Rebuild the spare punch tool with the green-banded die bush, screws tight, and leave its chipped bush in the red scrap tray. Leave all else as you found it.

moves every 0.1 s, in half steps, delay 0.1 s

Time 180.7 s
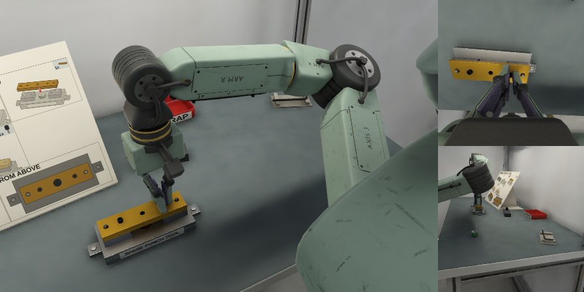C540 R469630370500600500574500567004e551591402

R497500500500394500500e494508503
R497500500499394499500e496504501
R497500500499394499500e493512504
R497500500500408500500
R499500499500424500500
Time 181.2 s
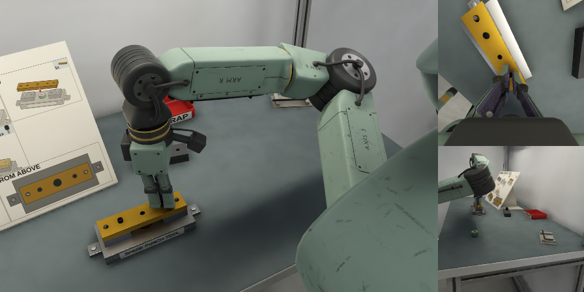C540 R469630371500600500495500600004e550593402

R499500499500456500500
hold
hold
hold
R499500499499500501510
hold
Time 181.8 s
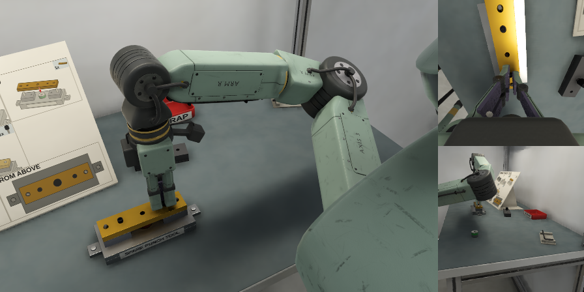C540 R469630371500600500468500595004e548598404

hold
hold
R500498500500516500500
R501496499500546500500
R501494499500572500500e517456486
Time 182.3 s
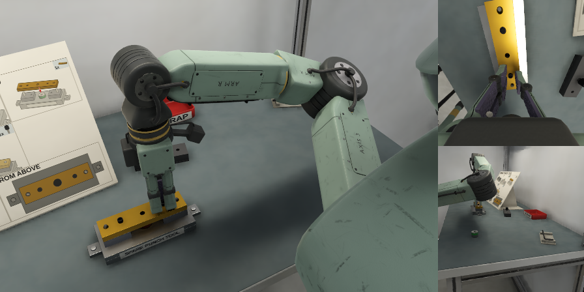C540 R469630370499600500472500596016e548597404

R501496501500594500500
R501498501500604500500
R501500501500606500500
R500500500500608500500e513466484
R500500500500606500500e508478489
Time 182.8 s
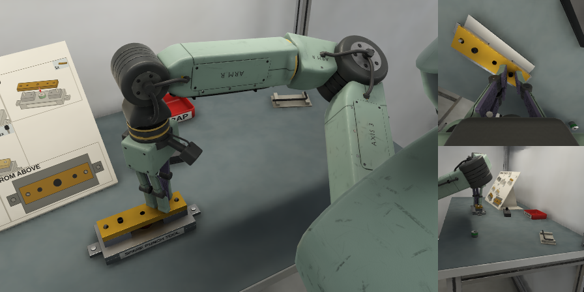C540 R469629370500600500562500578016e553583398

R500500500501606501500e506494497
R501498499501606501500e499510504
R501500499500606500500e501502501
R500500500500606500500e503498500
R500500500500608500500e503498500
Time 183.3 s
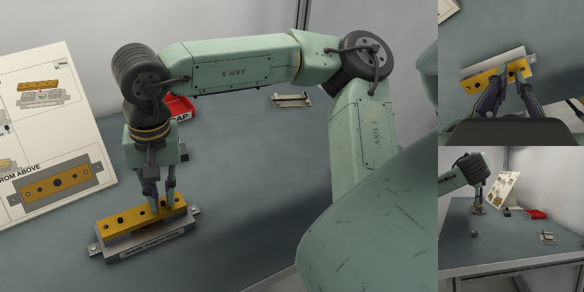C540 R469629370500600500599500489016e554582398

R500502500501606501500e500500500
R500502500501600501500e499508504
R499504499500584500500
R500504500500558500500
R500502500500528500500e504494496
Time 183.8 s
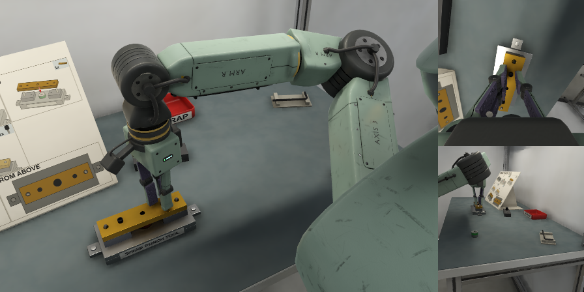C540 R469630370500600500559500419016e554582398

R501500499500508500484
R500500500
R500500500
hold
hold
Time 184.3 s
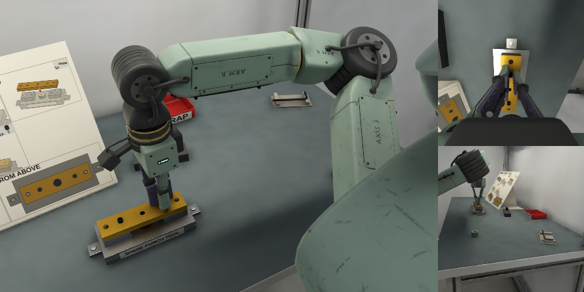C540 R469630370501600500549500413006e554581397

hold
hold
hold
R499500501500468500500
R500500500500436500500
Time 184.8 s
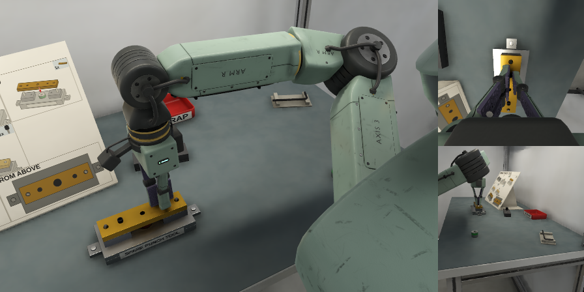C540 R469630370501600500549500413004e554581397

R500500500499414501500
R499500501499398501500
R499500501500394500500e492524511
R499500501500392500500e497506503
R499500501500394500500e500500500
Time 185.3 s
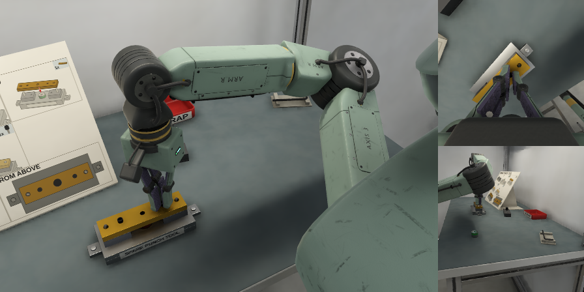C540 R469630370500600500597500475004e551591402

R499500501499392499500e501498499
R499500501499394499500e499504501
R497500500500394500500e500500500
R497500500500392500500e499502501
R497500500499392499500e501500501
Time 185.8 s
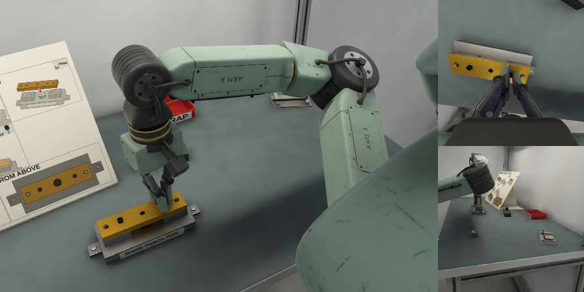C540 R469630370500600500566500575004e551591402

R497500500499392499500
R497500500500394500500e492516506
R497500500499406501500e499506501
R499500499499426501500
R499500499500458500500
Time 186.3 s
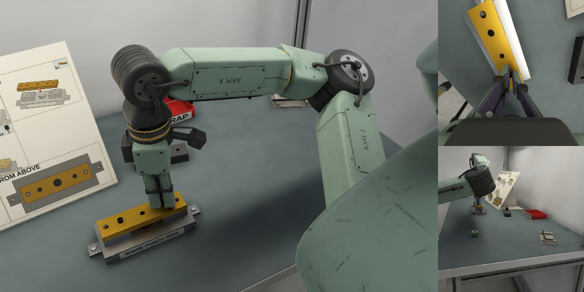C540 R469630371500600500485500599004e549593403

R499500499500484500500
hold
hold
R499500499500502500510
hold
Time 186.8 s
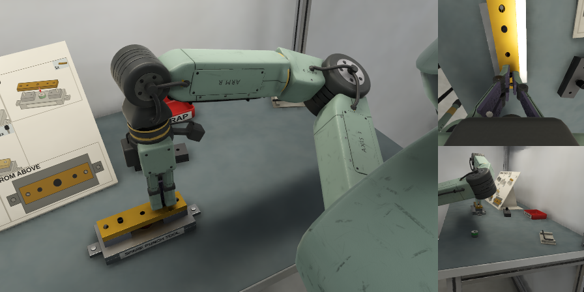C540 R469630371500600500466500594004e548596404

hold
hold
R500500500500506500500
R501498499500532500500
R501496499500562500500e517464489
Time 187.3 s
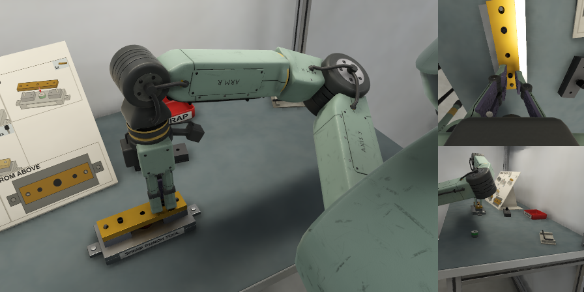C540 R469630370500600500468500595016e548595403

R500496500500586500500
R500496500500602500500
R501498501500610500500
R501500501500612503500e515470484
R500500500500608503500e507494496
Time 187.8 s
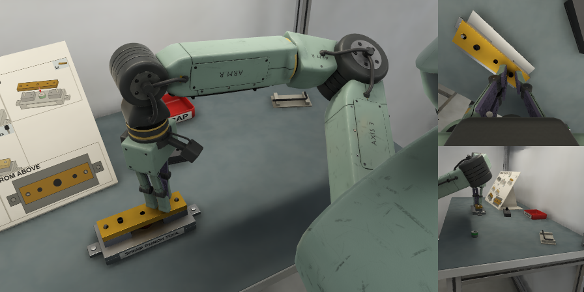C540 R469629370501600500548500588016e553583399

R500500500500610500500e503494497
R501500499500610500500e500500500
R501500499501608501500e500506503
R500500500500608500500e501496499
R500500500500612500500e501496499
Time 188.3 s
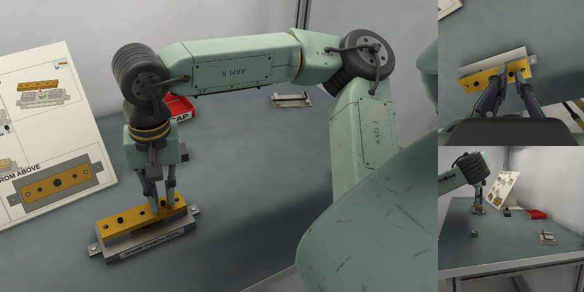C540 R469629370500600500600500505016e554582398

R500500500501610501500e500506503
R500500500501608501500e497506503
R499500499500608500500e499502501
R500500497500612500500e500500500
R500500500500612500500e501498499
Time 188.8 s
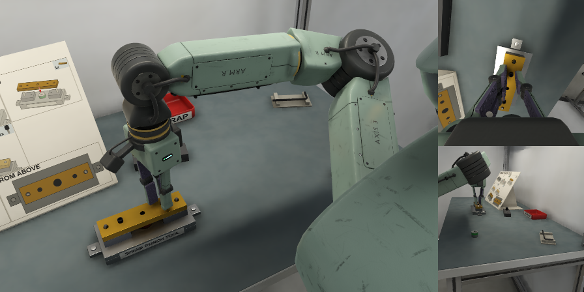C540 R469629370500600500554500416016e553582398

R500500500500610500500e500500500
R500500500501612501500e500500500
R500500500501610501500e500500500
R500500500500610500500e500500500
R500500500500612500500e500500500
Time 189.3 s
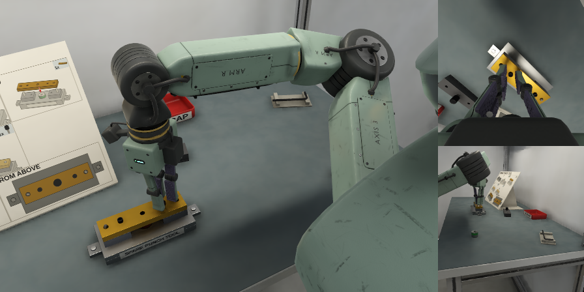C540 R469629370500600500455500411016e554582398

R499500501500610500500e500498500
R497500500501608501500e500500500
R500500500501612501500e500500500
R500500500500612500500e500500500
R500500500500608500500e500500500
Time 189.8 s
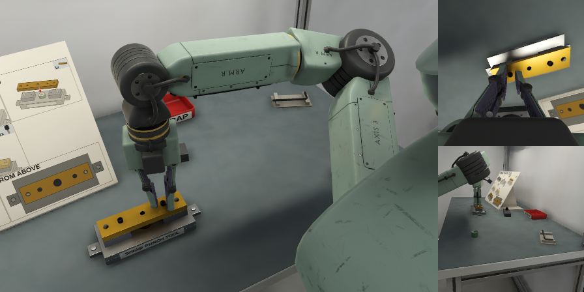C540 R469629370500600500400500495016e554582398

R500500500500608500500e507482490
R500502500500594500500e508476489
R500502500500580500500e503494497
R500504500500546500500
hold
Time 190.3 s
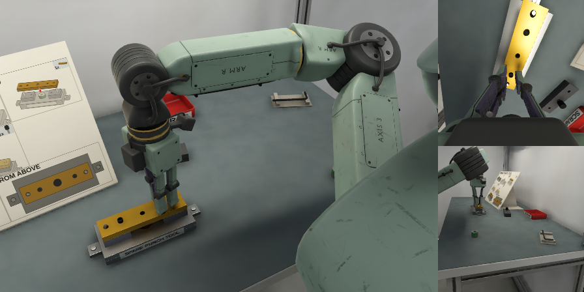C540 R469630370500600500438500579016e554579396

hold
R500500500500500500484
hold
hold
hold
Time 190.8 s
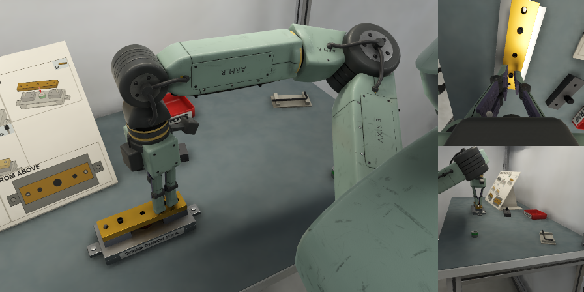C540 R469630370500600500440500580008e554579396

hold
hold
hold
hold
R500498497500464500500
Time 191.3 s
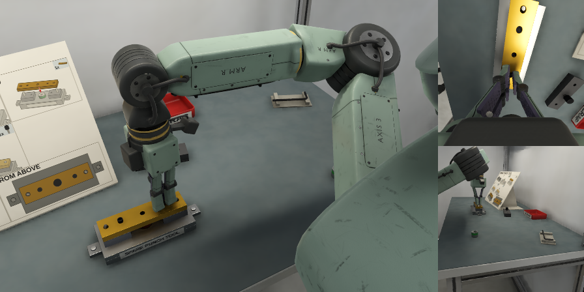C540 R469630370500600500440500580004e554579396

R499498499500426500500e486542523
R499498499499402499500
R500498497497388500500
R500498497499382501500e487534513
R500498497500382500500e492516506
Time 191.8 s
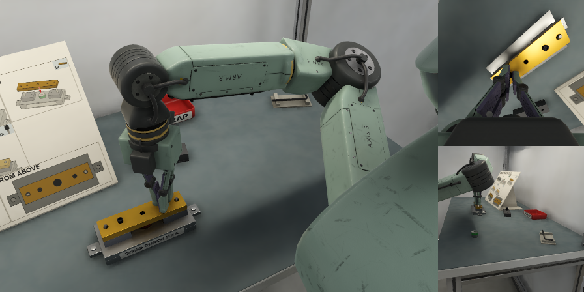C540 R469630370500600500401500514004e551589401

R500498497500384500500e493506501
R501498499499384499500e501496499
R501498499499382499500e503492497
R501498499500380500500e500500500
R501498499500382500500e503498500
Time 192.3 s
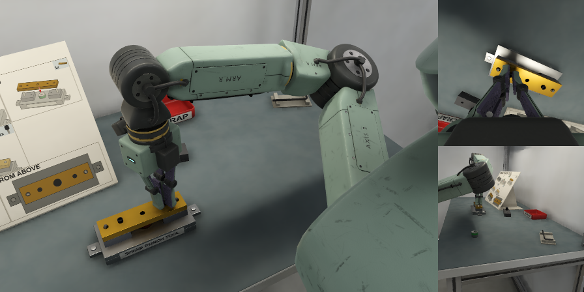C540 R469630370500600500443500418004e550590402

R501498499499382499500e499504501
R500498500499382499500e499504501
R501498501499380499500e501498499
R501498501500382500500e504496499
R501498501500384500500e501502501
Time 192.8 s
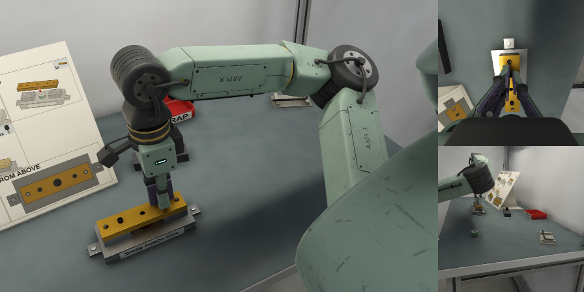C540 R469630370500600500549500413004e550591402

R499498501499384499500e500498500
R499498501499382499500e503492497
R499498501500380500500e503500500
R499498501500382500500e503500500
R499498501500382500500e500502500
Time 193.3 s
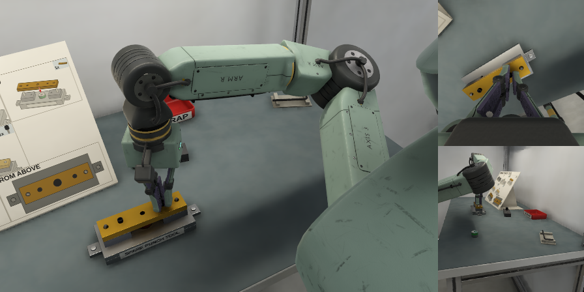C540 R469630370500600500599500517004e551591402

R499498501500384500500e497506503
R497498500499380499500e499500501
R497498500499384499500e501494499
R497498500499380499500e496504501
R497498500500384500500
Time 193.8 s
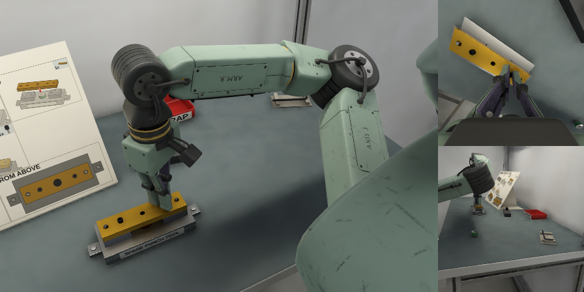C540 R469630371500600500540500592004e551591402

R497498500499396501500e487530510
R499498499497416500500e497502500
R499498499500450500500
hold
hold
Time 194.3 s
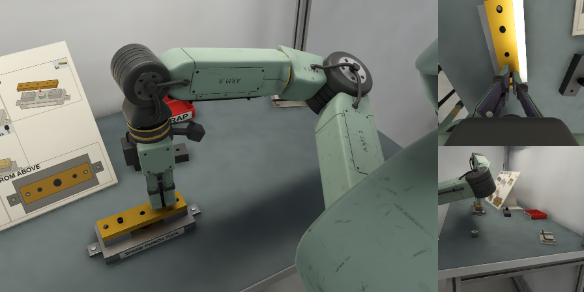C540 R469630371500600500468500595004e549595403

hold
R499498499500500500510
hold
hold
hold
hold
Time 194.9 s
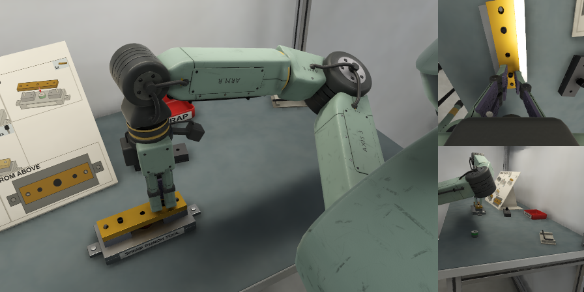C540 R469629370500600500468500595016e548594403

hold
R500500500500520500500
R501500499500552500500
R501498499500582500500e520454483
R501498499500606500500
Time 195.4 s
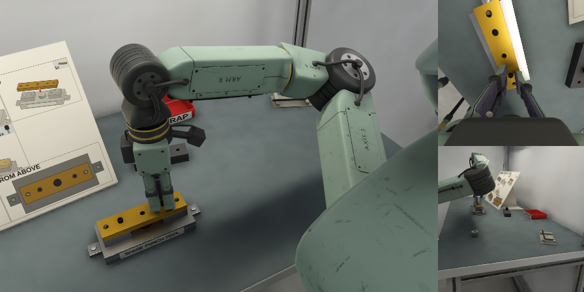C540 R469629370500600500494500600016e550592402

R501498501500614500500
R500500500500616503500e513474487
R500500500501618501500e506498500
R500500500500616500500e499502501
R500500500500618500500e504496499
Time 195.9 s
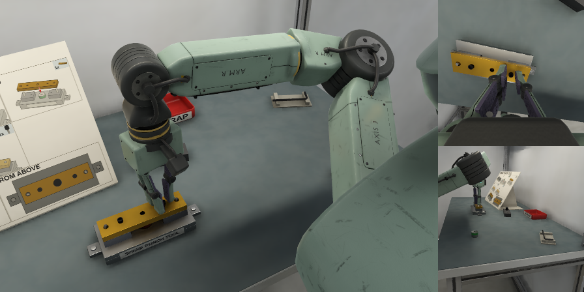C540 R469629370500600500590500543016e553582398

R501500499501618501500e503500500
R501500499501618501500e501502501
R500500500500620500500e501496499
R500500500500616500500e501498499
R500498500501618501500e500502500
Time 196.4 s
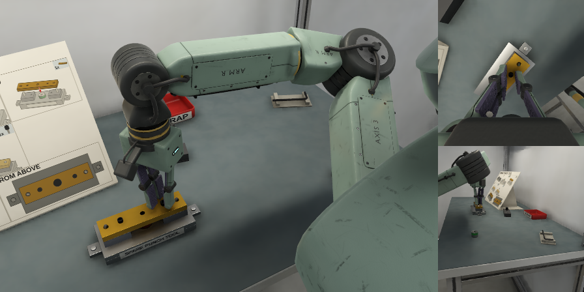C540 R469629370500600500579500438016e554582398

R500500500501620501500e499508504
R499500499500618500500e500502503
R499500499500616500500e501500501
R500500500501616501500e500502500
R500500500501620501500e501498499
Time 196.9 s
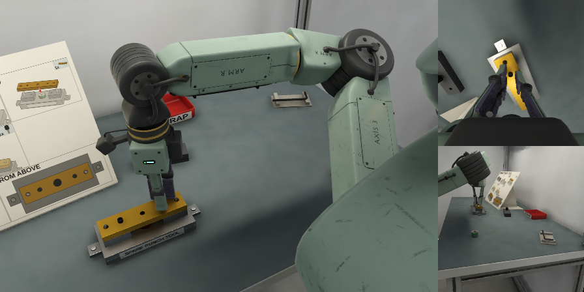C540 R469629370500600500490500400016e553582398

R500500500500618500500e501496499
R500500500500618500500e499502501
R499500501501618501500e500500500
R499500501501618501500e500500500
R500500500500616500500e499502501
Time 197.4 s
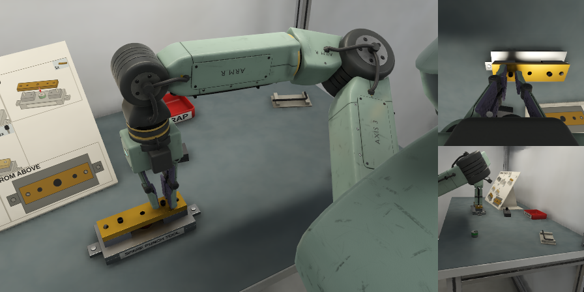C540 R469629370500600500406500465016e553582398

R500500500500618500500e499508504
R500500500500616500500e504488493
R500500500501612501500e508474486
R500502500501598501500e504486493
R500504500500566500500
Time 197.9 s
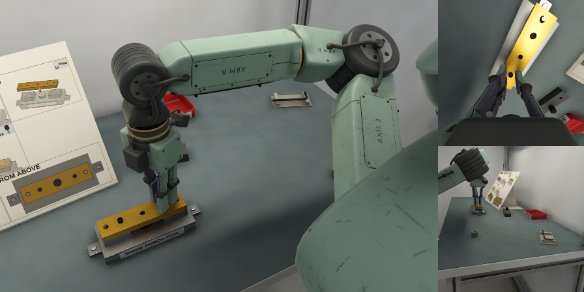C540 R469629370500600500424500565016e554580397

R499502501500530500500
R500500500500508500500
hold
R500500500500500500484
hold
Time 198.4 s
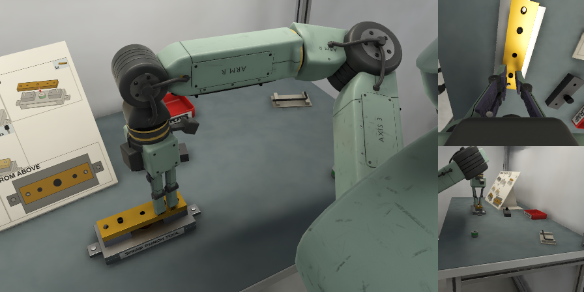C540 R469630370500600500441500580015e555578396

hold
hold
hold
hold
hold
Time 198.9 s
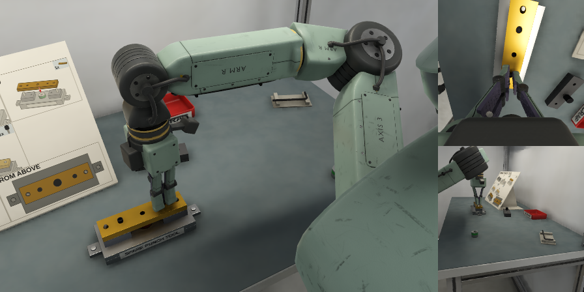C540 R469630370500600500441500581005e555578396

hold
R499500499499464501500e493526513
R499500499499426499500
R499500499499404499500
R500500497499390501500e478560526
R500500497499382501500e486540517
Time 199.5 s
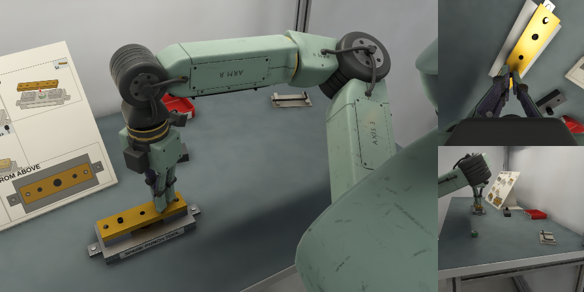C540 R469630370501600500411500546004e552585399

R500500497499380499500e493516507
R500500497499384499500e496504501
R500500497499382499500e499502501
R501500499500384500500e499506501
R501500499500380500500e501504501
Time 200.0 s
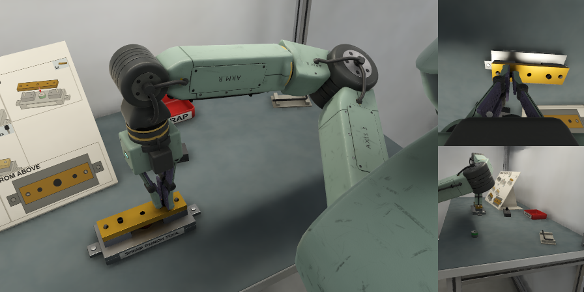C540 R469630370500600500419500441004e550590402

R501500499499380499500e504494499
R501500499499382499500e503498500
R500500500499384499500e500500500
R501500501499382499500e504496499
R501500501500384500500e504496499
